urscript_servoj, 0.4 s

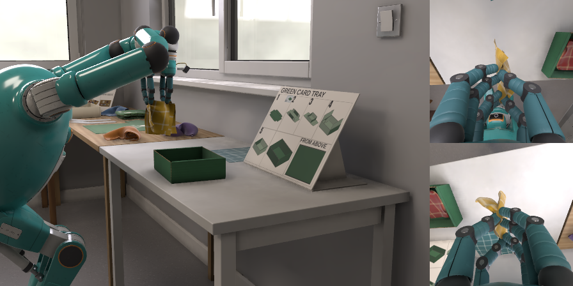R joints 140 47 -67 99 109 -103 -2, 458 -10 212, 6 0 -100, 2 100 1, 0, tips 0 -10 145, 12 4 145, -12 3 147. L joints 147 40 -83 74 -63 99 -23, 522 -12 213, -6 0 -100, -2 -100 1, 0, tips 0 1 145, 12 -13 144, -12 -8 148. Torso joints 273. Base. Camera 16 -1805 365, 36 92 -17, 93 -36 -1
servoj([2.4453, 0.8286, -1.1692, 1.7360, 1.9017, -1.7929, -0.0373]) # right
rq_move(255) # right
set_thumb([0.000, -0.010, 0.145]) # right
set_index([0.012, 0.004, 0.145]) # right
set_middle([-0.012, 0.003, 0.147]) # right
servoj([2.5683, 0.7026, -1.4410, 1.2999, -1.0933, 1.7360, -0.4093]) # left
rq_move(255) # left
set_thumb([0.000, 0.001, 0.145]) # left
set_index([0.012, -0.013, 0.144]) # left
set_middle([-0.012, -0.008, 0.148]) # left
set_torso([0.273])
set_base([0.000, 0.000, 0.0000])

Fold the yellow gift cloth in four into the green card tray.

servoj([2.4457, 0.8271, -1.1696, 1.7345, 1.9015, -1.7930, -0.0373]) # right
set_thumb([0.000, 0.002, 0.140]) # right
set_index([0.012, -0.002, 0.142]) # right
set_middle([-0.012, -0.008, 0.142]) # right
servoj([2.5679, 0.7039, -1.4409, 1.3006, -1.0932, 1.7361, -0.4100]) # left
set_thumb([0.000, -0.009, 0.140]) # left
set_index([0.012, -0.011, 0.144]) # left
set_middle([-0.012, 0.008, 0.141]) # left
set_base([-0.001, -0.067, -0.0019])
